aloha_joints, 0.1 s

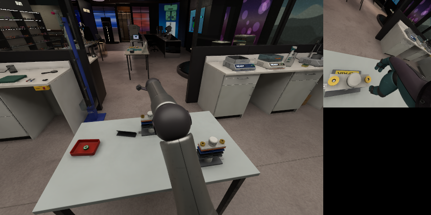R joints -10 38 -16 60 -13 52 40, 724 -37 206, 0 0 -100, 82 -57 0, 53, tips 15 13 125, 23 81 126, 6 81 126, -10 40 66, -22 39 60. Torso joints 587. Base. Camera 29 131 673, 81 -22 -54, -26 -97 0
[-0.174, 0.664, -0.275, 1.051, -0.235, 0.911, 0.707, 0.55, 0.015, 0.013, 0.125, 0.023, 0.081, 0.126, 0.006, 0.081, 0.126, -0.010, 0.040, 0.066, -0.022, 0.039, 0.060, 0.587, 0.000, 0.000, 0.000]

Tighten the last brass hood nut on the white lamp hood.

[-0.109, 0.587, -0.264, 1.087, -0.213, 0.925, 0.621, 0.62, 0.015, 0.010, 0.125, 0.023, 0.084, 0.126, 0.006, 0.085, 0.126, -0.010, 0.040, 0.066, -0.021, 0.039, 0.060, 0.586, 0.000, 0.000, 0.000]
